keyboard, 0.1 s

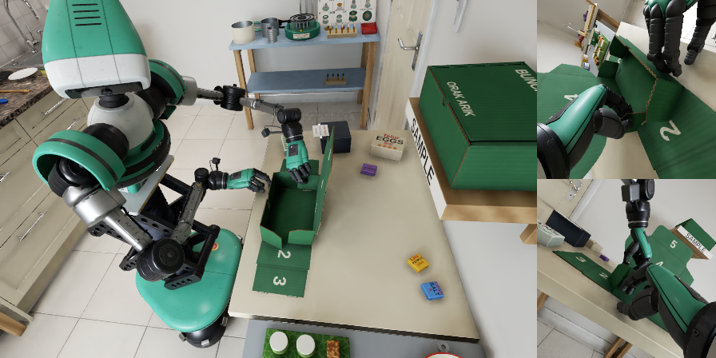R -99 757 757, 67 74 -1, 74 -67 -3, 21, tips 15 29 125, 24 64 126, 7 65 126, -10 40 66, -22 39 59. L 37 724 747, 36 93 -8, 25 -1 97, 0, tips 14 -38 123, 23 -52 124, 5 -49 124, -10 -43 56, -22 -42 51. Base. Camera 784, -8 69 72, 99 11 0

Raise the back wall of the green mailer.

R> z3 L> a1 f1
